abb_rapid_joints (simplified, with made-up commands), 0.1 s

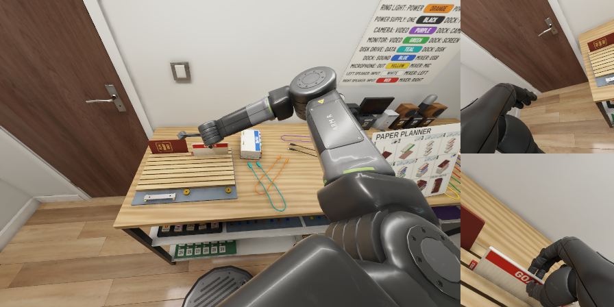R joints 105 35 -127 98 -137 65 -71, 585 -233 96, 17 -8 -98, 89 -42 19, 9, tips 15 35 125, 24 59 125, 7 59 125, -10 40 66, -21 39 60. L joints 32 120 19 117 121 -86 32, 272 342 476, 0 0 -100, -100 0 0, 96, tips 15 12 123, 21 -106 124, 4 -106 125, -13 -107 122, -28 -104 102. Torso joints 306. Base. Head -30 44. Camera 77 -40 579, 60 -36 -71, -50 -87 2
T_ROB_R: MoveAbsJ [104.8,35.1,-126.8,97.7,-136.6,64.9,-71.1], v10, fine, tool0;
T_ROB_R: g_MoveTo 9.2;
T_ROB_R: Set_thumb [15.2,34.8,124.7];
T_ROB_R: Set_index [24.0,58.7,125.1];
T_ROB_R: Set_middle [6.7,59.2,125.5];
T_ROB_R: Set_ring [-9.7,40.0,66.1];
T_ROB_R: Set_little [-21.5,39.0,59.6];
T_ROB_L: MoveAbsJ [31.9,119.8,19.4,116.7,121.2,-86.2,32.5], v10, fine, tool0;
T_ROB_L: g_MoveTo 96.0;
T_ROB_L: Set_thumb [15.0,12.0,123.1];
T_ROB_L: Set_index [21.1,-105.7,124.2];
T_ROB_L: Set_middle [4.0,-106.2,125.3];
T_ROB_L: Set_ring [-12.6,-106.9,121.5];
T_ROB_L: Set_little [-28.2,-104.4,102.2];
Set_torso [306.0];
Set_base [0.0,0.0,0.0];
Set_head [-29.7,43.9];

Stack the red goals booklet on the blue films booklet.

T_ROB_R: g_MoveTo 0.0;
T_ROB_R: Set_thumb [15.2,40.7,124.7];
T_ROB_R: Set_index [24.0,54.8,125.1];
T_ROB_R: Set_middle [6.7,53.2,125.5];
T_ROB_R: Set_ring [-9.8,40.7,65.4];
T_ROB_R: Set_little [-21.5,39.0,59.5];
Set_base [-0.1,-0.2,0.0];
